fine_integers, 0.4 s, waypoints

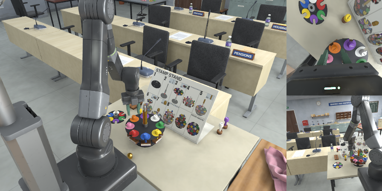R 383 126 140, 0 0 -100, 86 -50 0, 42. Base. Camera -223 -562 850, 59 59 -55, 70 -71 -2
38259,12562,13985,27191,15643,-15,4157,0,0,0

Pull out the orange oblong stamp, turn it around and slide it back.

38251,12537,10982,27189,15651,-20,157,6,-3,2
